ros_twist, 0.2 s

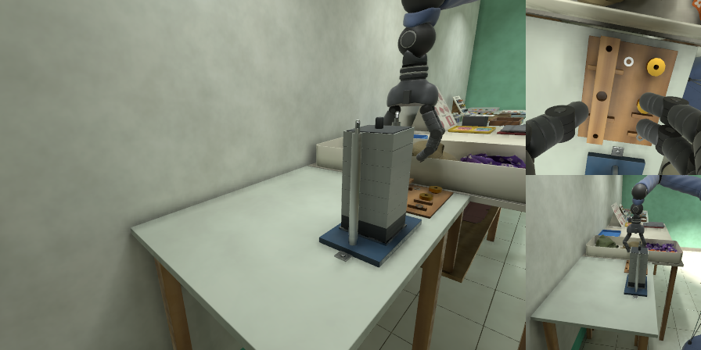R 540 -458 121, -1 2 -100, -93 37 1, 51, tips 0 -38 176, 15 36 178, -15 36 178. Camera 657 305 286, 34 -90 -29, -94 -33 -6

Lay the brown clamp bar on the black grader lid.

twist: {linear: {x: -0.035, y: -0.159, z: -0.131}, angular: {x: -0.05, y: 0.00, z: -0.29}}
gripper: {position: 0.052}
thumb: {thumb_x: 0.000, thumb_y: 0.000, thumb_z: 0.000}
index: {index_x: 0.000, index_y: 0.000, index_z: 0.000}
middle: {middle_x: 0.000, middle_y: 0.000, middle_z: 0.000}
